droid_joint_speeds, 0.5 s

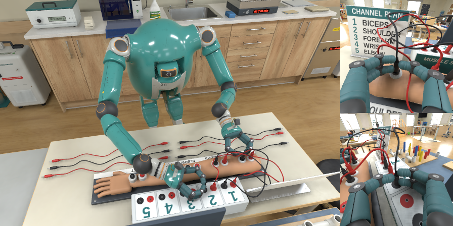R joints 73 39 -41 53 134 -34 9, 753 -92 110, 57 79 -21, 81 -58 1, 6, tips 0 -12 129, 12 9 129, -12 11 130. L joints 49 26 -30 99 -21 -53 147, 683 120 102, 98 -5 -22, -4 -100 2, 6, tips 0 13 129, 12 -9 130, -12 -11 130. Torso joints 425. Base. Camera 1050 -325 780, -70 25 -67, 35 94 -1

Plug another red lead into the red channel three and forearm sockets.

[-0.03, 0.17, -0.08, 0.21, 0.08, 0.07, 0.07, 0.83, 0.000, -0.003, -0.001, 0.000, 0.005, 0.001, 0.000, 0.003, 0.001, 0.05, 0.07, -0.01, 0.14, 0.11, -0.15, -0.05, 0.83, 0.000, 0.004, 0.000, 0.000, -0.002, -0.001, 0.000, -0.002, 0.000, -0.001, 0.000, 0.000, 0.000]
